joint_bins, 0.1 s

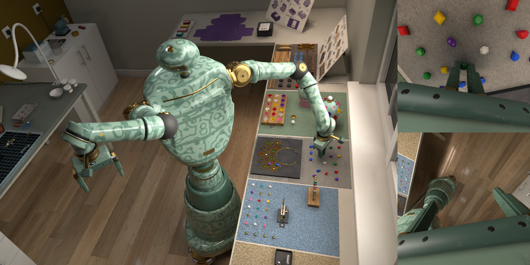R joints 118 -14 68 91 -1 154 27, 362 -448 585, 0 0 -100, 0 -100 0, 110. L joints 22 77 -62 82 94 -54 39, 296 551 27, 0 1 -100, 32 -95 -1, 14. Torso joints 408. Base. Camera 1184 -343 1397, -70 21 -68, 43 89 -16

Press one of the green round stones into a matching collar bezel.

128 128 128 128 128 128 128 255 125 134 127 141 122 131 138 1 128 128 128 128
